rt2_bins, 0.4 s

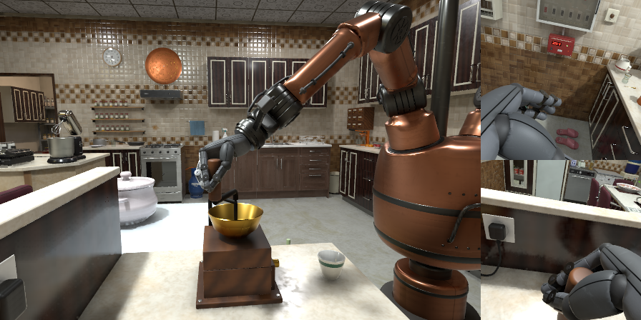R 373 -765 1157, 58 -22 -78, -35 -94 0, 0, tips 14 36 103, 20 40 105, 5 39 102, -9 36 45. L 447 56 1347, 32 -78 -54, -90 -43 9, 81, tips 13 10 103, 18 -89 104, 3 -89 105, -11 -90 102. Camera 849 -761 1264, -99 10 -13, 11 99 0

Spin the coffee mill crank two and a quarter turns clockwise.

0 78 99 128 128 128 128 255 130 129 127 128 128 128 128 128 128 128 128 128 129 128 128 128 128 128 0 128 128 128 128 128 128 128 128 128 128 128 128
